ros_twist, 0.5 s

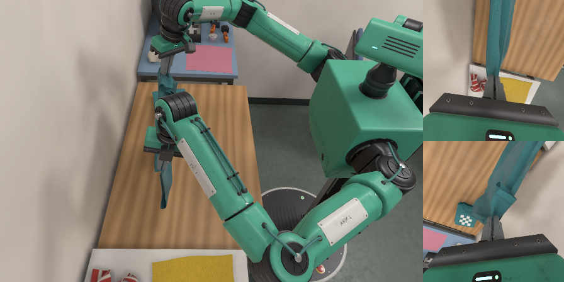R 678 -119 447, 22 -1 -97, 68 72 15, 3. L 664 198 368, 22 1 -97, -97 1 -22, 3. Base. Camera 570 647 999, -5 -65 -76, -100 2 5

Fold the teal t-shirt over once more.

right_twist: {linear: {x: 0.083, y: -0.013, z: 0.037}, angular: {x: -0.19, y: -0.10, z: 0.63}}
right_gripper: {position: 0.000}
left_twist: {linear: {x: 0.092, y: -0.002, z: 0.053}, angular: {x: 0.00, y: -0.11, z: 0.00}}
left_gripper: {position: 0.000}
cmd_vel: {linear: {x: 0.000, y: 0.000}, angular: {z: 0.000}}
